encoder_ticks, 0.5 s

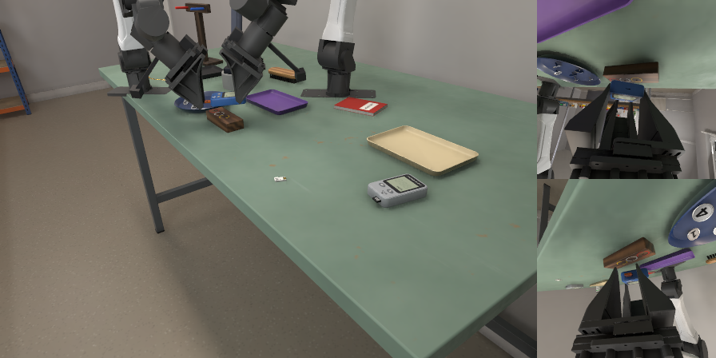R joints 39 16 106 39 52 -59, 314 2 56, -19 64 -74, -97 -25 2, 30. L joints 34 -13 135 26 65 -34, 280 93 64, 17 -62 -76, 96 26 0, 49. Camera 1083 351 326, -84 -22 -50, -22 97 -5
2490,2229,3250,2494,2638,1381,30,2431,1901,3580,2341,2785,1666,49

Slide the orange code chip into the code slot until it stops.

2484,2227,3259,2487,2631,1368,23,2431,1901,3580,2341,2785,1666,45
